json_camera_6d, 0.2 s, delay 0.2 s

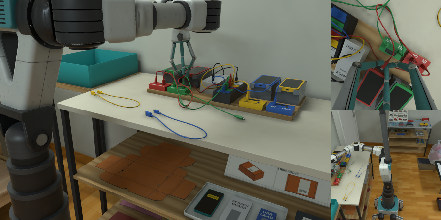R 82 -154 1275, 11 94 32, -83 -9 56, 8, tips 0 -11 199, 1 9 197, -8 8 197. Base. Camera 403, 0 -93 -36
{"arm": {"position": [0.082, -0.154, 1.275], "rotation": [-0.553, 0.323, -0.768, -0.826, -0.092, 0.556], "gripper": 0.008, "thumb": [0.000, -0.011, 0.199], "index": [0.001, 0.009, 0.197], "middle": [-0.008, 0.008, 0.197]}, "base": [0.000, 0.000, 0.000]}

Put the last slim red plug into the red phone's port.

{"arm": {"position": [0.087, -0.155, 1.282], "rotation": [-0.557, 0.331, -0.761, -0.819, -0.070, 0.569], "gripper": 0.006, "thumb": [0.000, 0.008, 0.192], "index": [-0.011, -0.005, 0.190], "middle": [0.006, -0.003, 0.190]}, "base": [0.000, 0.000, 0.000]}
